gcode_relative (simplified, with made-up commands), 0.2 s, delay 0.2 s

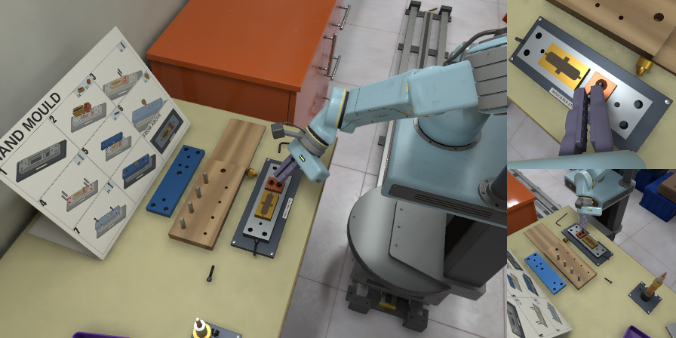R 413 319 810, 50 50 -70, 70 -71 0, 4. Camera 289 852 1520, 21 -58 -79, -95 -33 -1

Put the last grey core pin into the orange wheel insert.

G91 G1 X0.2 Y0.4 Z-5.0 A0.0 B0.0 C0.0 S0.0
